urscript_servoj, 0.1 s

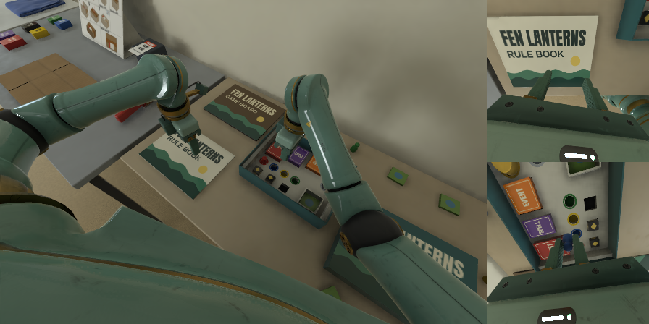R joints 47 -12 -37 77 131 155 -96, 477 24 98, 0 0 -100, -96 28 0, 20. L joints 44 59 -44 123 113 -126 66, 383 293 130, 0 0 -100, -50 -87 0, 60. Torso joints 343. Base. Camera 128 26 565, 49 20 -85, 37 -93 0
servoj([0.8230, -0.2128, -0.6533, 1.3396, 2.2899, 2.7055, -1.6701]) # right
rq_move(210) # right
servoj([0.7636, 1.0351, -0.7656, 2.1552, 1.9689, -2.1985, 1.1542]) # left
rq_move(116) # left
set_torso([0.343])
set_base([0.000, 0.000, 0.0000])

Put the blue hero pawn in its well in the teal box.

servoj([0.7423, -0.2934, -0.6217, 1.2777, 2.3107, 2.5225, -1.5626]) # right
rq_move(255) # right
servoj([0.7656, 1.0337, -0.7667, 2.1548, 1.9702, -2.1998, 1.1562]) # left
set_base([0.000, 0.000, 0.0006])
